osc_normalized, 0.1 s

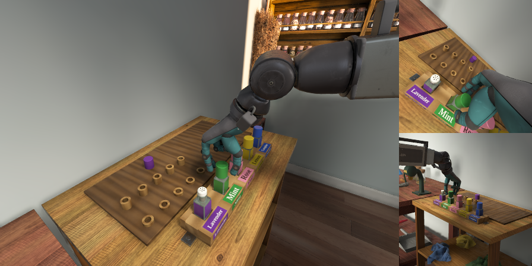R 638 108 97, -16 0 -99, 99 -4 -16, 42, tips 15 19 122, 23 76 123, 6 76 123, -8 32 78, -18 32 70. Camera 498 428 367, 47 -75 -46, -85 -52 -2

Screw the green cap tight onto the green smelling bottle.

[0.000, 0.003, 0.002, 0.006, 0.003, 0.329, 0.10, 0.000, 0.000, 0.000, 0.000, 0.000, 0.000, 0.000, 0.000, 0.000, 0.000, 0.000, 0.000, 0.000, 0.000, 0.000]
